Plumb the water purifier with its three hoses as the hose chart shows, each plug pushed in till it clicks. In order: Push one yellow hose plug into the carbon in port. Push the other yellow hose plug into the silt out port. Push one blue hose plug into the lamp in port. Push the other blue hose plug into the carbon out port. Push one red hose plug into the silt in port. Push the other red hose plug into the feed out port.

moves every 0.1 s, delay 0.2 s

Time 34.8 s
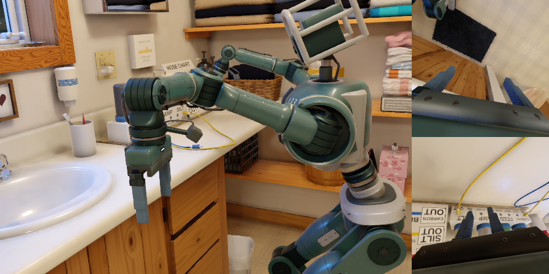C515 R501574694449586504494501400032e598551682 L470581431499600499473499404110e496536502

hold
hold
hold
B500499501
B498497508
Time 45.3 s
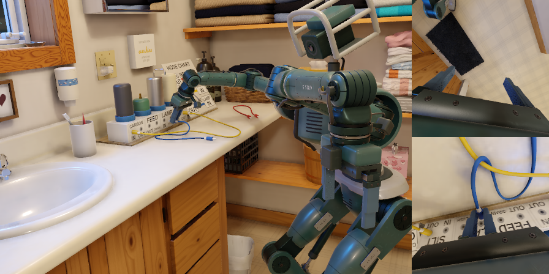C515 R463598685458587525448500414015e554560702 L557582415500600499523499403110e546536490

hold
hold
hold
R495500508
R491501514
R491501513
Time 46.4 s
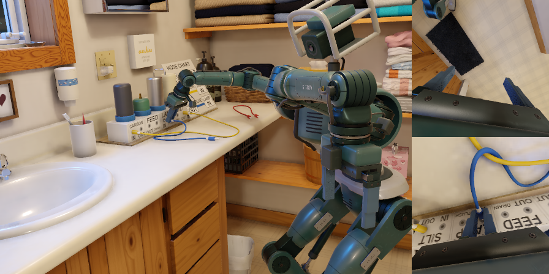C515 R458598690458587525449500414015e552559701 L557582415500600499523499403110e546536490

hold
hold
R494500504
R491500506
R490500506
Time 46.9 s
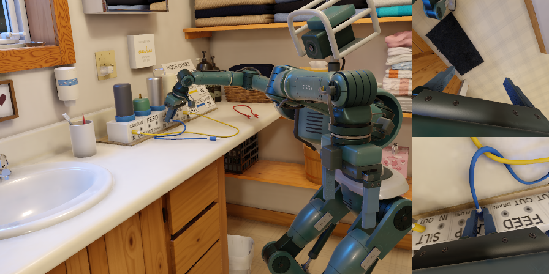C515 R457598691458587525449500414015e551559700 L557582415500600499523499403110e546536490

R489500507
R488500508
hold
R490500506
hold
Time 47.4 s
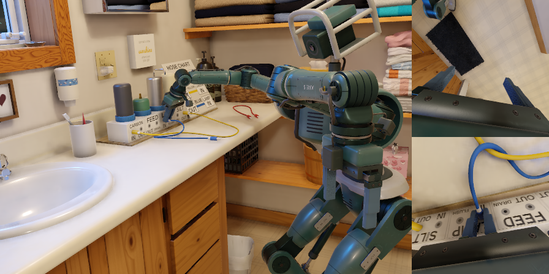C515 R455598692460588525449500414015e549557699 L557582415499600499523499403110e546536490

hold
R495500504
R499500501
R500500500
R501500499
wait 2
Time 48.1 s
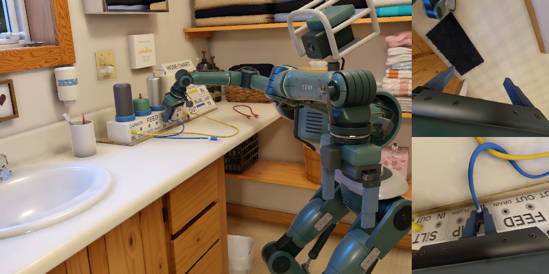C515 R455598692458587525448500414015e550558699 L557581416500600499523499403110e545536490

hold
R501500499500500500518
hold
hold
hold
hold
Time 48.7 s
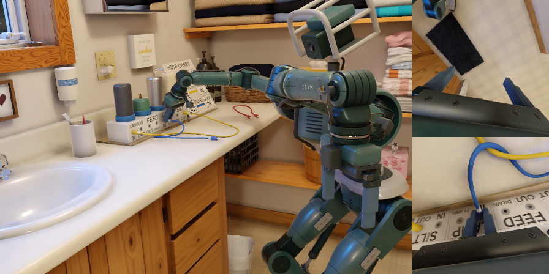C515 R455598692457587526448500414015e550558700 L557581415500600499523499403110e546536490

hold
hold
hold
R502498499
R507488496
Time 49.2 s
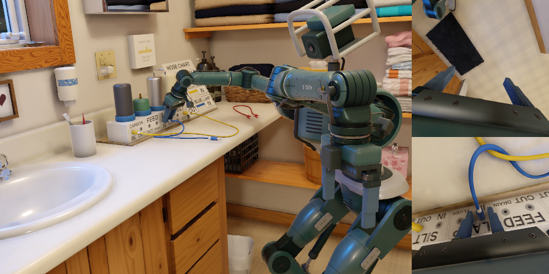C515 R456598692457587526448500414033e550558700 L557582415500600499523499403110e546536490

R512478492500499500500
R515478488500495500500
R516484487500490500500
R513489489500486500500
R510493491500483499500
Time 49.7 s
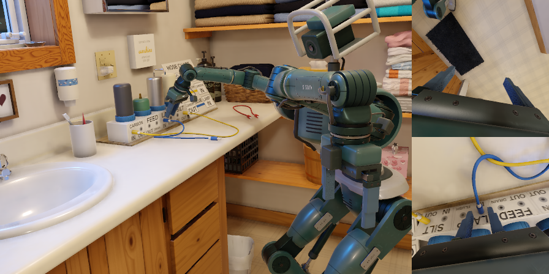C515 R460591688456587524451500413033e553559701 L557582415500600499523499403110e546536490

R509495492500482499500
R509496492500481500500
R509496492500481500500
R509496491500482500500
R509497491500482500500
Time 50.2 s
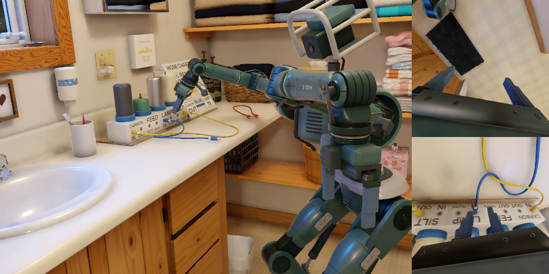C515 R466587683451587510481500402033e559564704 L557582415500600499523499403110e546536490

R509497491500482500500
R509497491500482499500
R509498491500482499500
R508498491499481500500
R509498491499481500500
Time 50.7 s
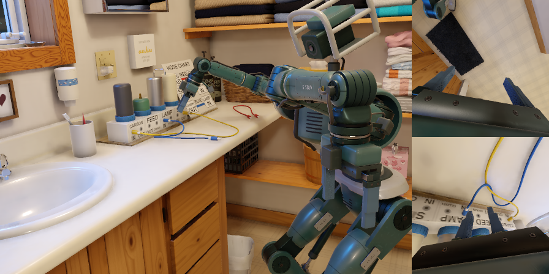C515 R471585678451587493516501401033e563567705 L557581415500600499523499403110e546536490

R509498491500482500500
R509498490500482500500
R508499490500482499500
R509500491500481499500
R509500491500481500500
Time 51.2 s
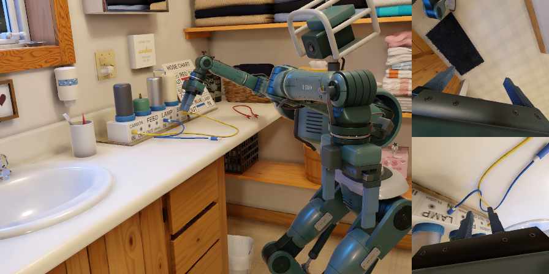C515 R476584673456586476548500413033e565569706 L557582415500600499523499403110e546536490

R509499490500481500500
R508499490500482500500
R508500490500482500500
R509500490500482500500
R508500490500482500500
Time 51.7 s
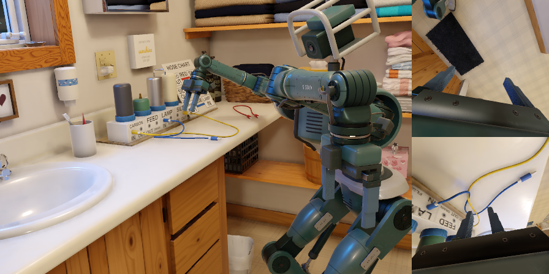C515 R481583668467587462576500435033e564568705 L557582415500600499523499403110e546536490

R508501490500482499500
R509501490500481499500
R509501490500481500500
R508501490500481500500
R508501490500482500500
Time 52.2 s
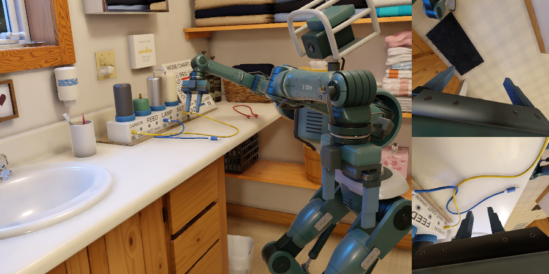C515 R486583663483587453594500465033e562566705 L557582415500600499523499403110e546536490

R508501490500482500500
R508501490500482500500e493491497
R508502490500481499500e493490496
R508502490500481499500e492492496
R508502490500482500500e493492496
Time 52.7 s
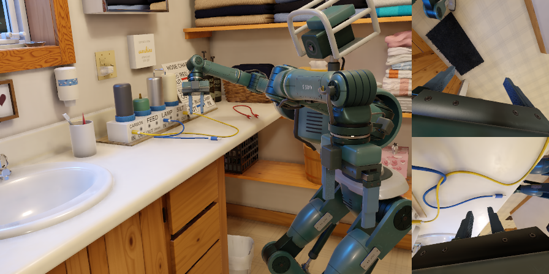C515 R490584657499587450600500499033e558563703 L557581415500600499523499403110e545535490

R508502490500482500500
R509502490500481500500
R508503490499481500500
R508503490499482500500
R508503490500482500500
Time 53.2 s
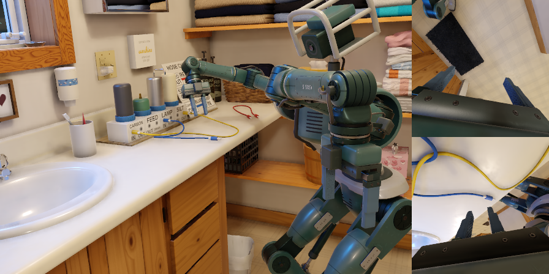C515 R495585652517587453594500534033e554558701 L557581415500600499523499403110e546536490

R507504490500482500500
R507505490500481499500
R507505490500481499500
R507505491500482500500
R507506491500482500500
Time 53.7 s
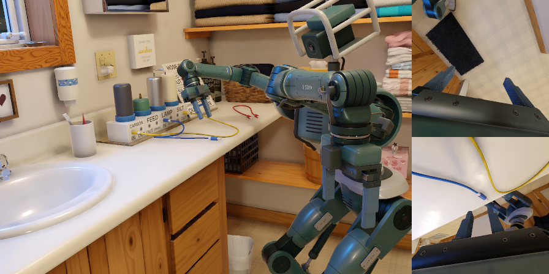C515 R499587646533586462576500565033e548555698 L557581415500600499523499403110e545536490

R507507492500482500500e491492493
R506508492500482500500
R504508494500482500500
R503509497500483500500
R502506499500489500500
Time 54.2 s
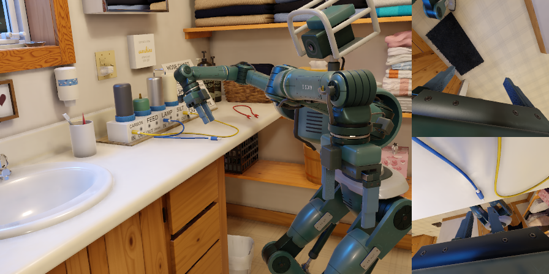C515 R503591642544587475549500587033e543551694 L557581415500600499523499403110e545536490

R501504499
hold
hold
hold
hold
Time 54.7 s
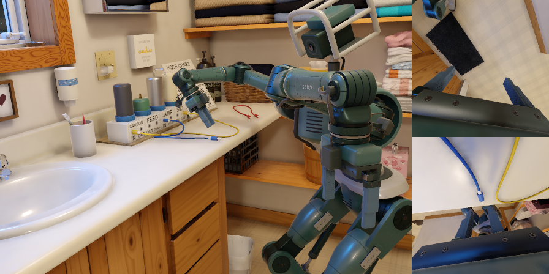C515 R504594641547586483534500594033e540551692 L557582415500600499523499403110e545536490

hold
R503510501
R506520503500501500500
R506523503
R503521501
R501518500
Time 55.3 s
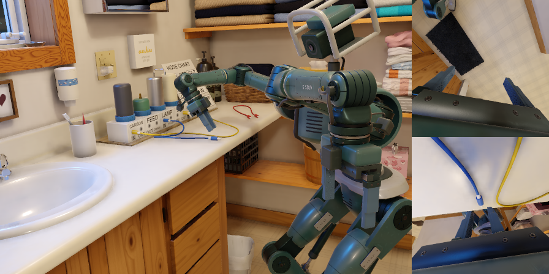C515 R505599641547586483535500594033e541553693 L557582415500600499523499403110e545536490

R501515501
R500512501
R500509500e499499499
R500505500
hold
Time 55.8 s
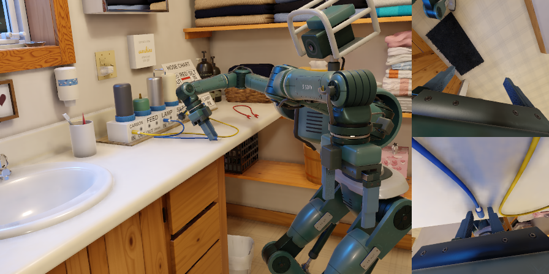C515 R506608642547586483535500594033e541556694 L557581415500600499523499403110e545536490

hold
R500502500500501500468
hold
R500502500
hold
hold
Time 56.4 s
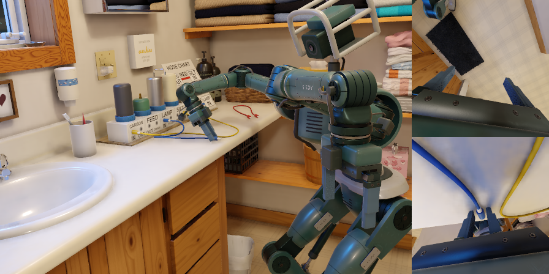C515 R506608641547587482536501593022e541555694 L557582415500600499523499403110e546536490

hold
R501500501
R501492501501503500500
R500483501500507500500
R498480500500512500500
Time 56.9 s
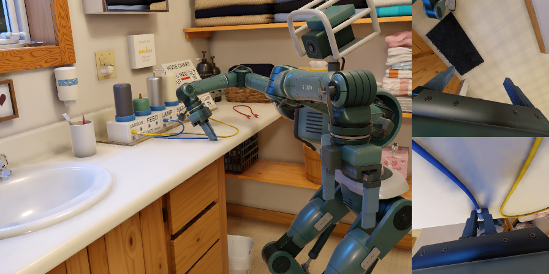C515 R506608642547587482536500593015e541555694 L557582415500600499523499403110e546536490

R497483500500516500500
R497486499500518500500
R496487499500519500500
R494487500500518500500
R492487500499518500500
